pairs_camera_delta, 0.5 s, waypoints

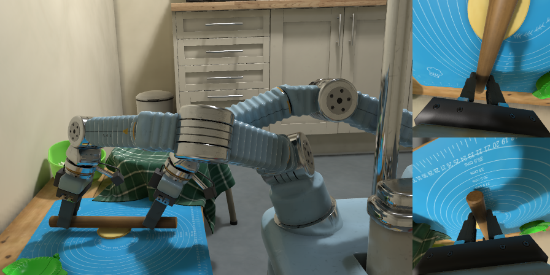R -127 189 940, -47 84 26, -6 26 -96, 26. L -328 192 954, -31 91 27, -6 26 -96, 26. Camera 457, -3 -97 -26

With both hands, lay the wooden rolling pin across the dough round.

R: position x=+1 y=+2 z=+0 rotation rx=+0.0 ry=-0.1 rz=+0.0 grip=+28 | L: position x=+0 y=+3 z=+1 rotation rx=+0.0 ry=-0.1 rz=+0.1 grip=+28
